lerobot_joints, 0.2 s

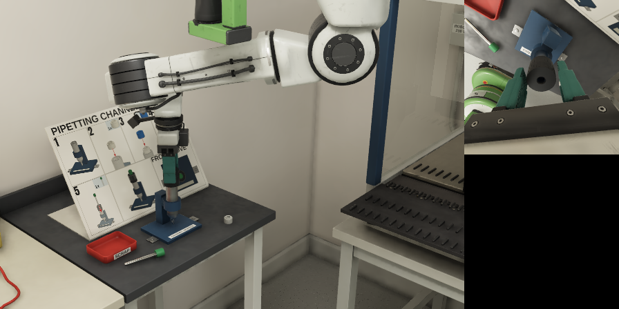R joints -43 78 107 79 -81 -72 93, 841 3 162, 0 0 -100, 74 -67 0, 49. Torso joints 579. Base. Camera -357 832 840, 70 -60 -40, -65 -76 0
{"j1.pos": -43.1, "j2.pos": 78.4, "j3.pos": 106.7, "j4.pos": 79.2, "j5.pos": -81.4, "j6.pos": -71.8, "j7.pos": 93.0, "grip.pos": 52, "t1.pos": 578.9, "forward.pos": 0.0, "left.pos": 0.0, "turn_left.pos": 0.0}

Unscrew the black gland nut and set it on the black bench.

{"j1.pos": -43.1, "j2.pos": 78.5, "j3.pos": 106.9, "j4.pos": 79.2, "j5.pos": -81.5, "j6.pos": -71.7, "j7.pos": 111.6, "grip.pos": 34, "t1.pos": 578.8, "forward.pos": -0.1, "left.pos": 0.0, "turn_left.pos": 0.0}
